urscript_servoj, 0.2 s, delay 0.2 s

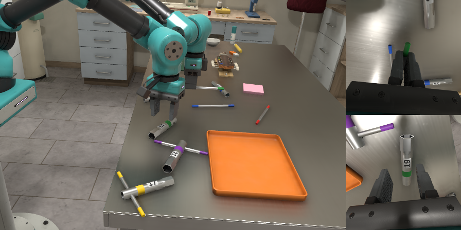R joints -18 53 79 -24 56 136, 725 -79 70, 0 -1 -100, -97 23 0, 44. L joints -12 57 66 -22 63 32, 777 139 71, 0 0 -100, -14 99 0, 7. Camera 847 -890 497, -10 88 -47, 99 15 6
servoj([-0.3096, 0.9298, 1.3797, -0.4111, 0.9853, 2.3722]) # right
rq_move(136) # right
servoj([-0.2177, 0.9985, 1.1581, -0.3835, 1.0951, 0.5563]) # left
rq_move(236) # left

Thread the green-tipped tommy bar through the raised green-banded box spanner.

servoj([-0.3324, 0.9549, 1.3501, -0.4030, 0.9934, 2.3873]) # right
servoj([-0.1351, 0.9259, 1.2282, -0.3973, 1.0726, 0.4853]) # left
rq_move(255) # left
